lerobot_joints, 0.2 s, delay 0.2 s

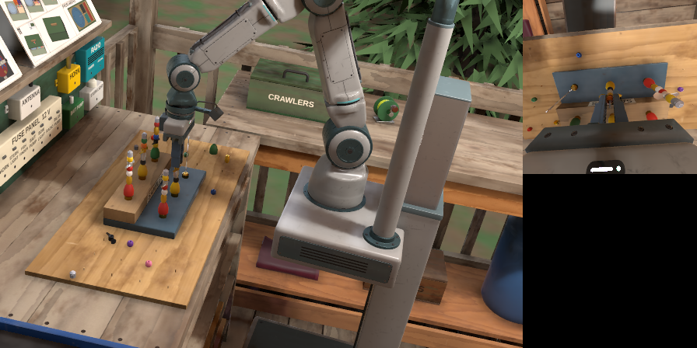R joints -15 15 10 118 -4 48 22, 440 169 132, -1 0 -100, -9 100 0, 12. Torso joints 518. Base. Camera 0 1448 865, 16 -86 -48, -96 -25 14
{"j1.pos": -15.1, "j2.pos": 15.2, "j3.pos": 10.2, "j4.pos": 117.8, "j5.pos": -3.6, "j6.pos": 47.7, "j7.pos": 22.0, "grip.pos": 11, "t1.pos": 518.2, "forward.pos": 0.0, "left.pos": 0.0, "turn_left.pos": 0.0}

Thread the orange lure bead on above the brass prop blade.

{"j1.pos": -14.8, "j2.pos": 15.1, "j3.pos": 10.3, "j4.pos": 118.1, "j5.pos": -3.1, "j6.pos": 47.3, "j7.pos": 21.5, "grip.pos": 27, "t1.pos": 518.2, "forward.pos": 0.0, "left.pos": 0.0, "turn_left.pos": 0.0}
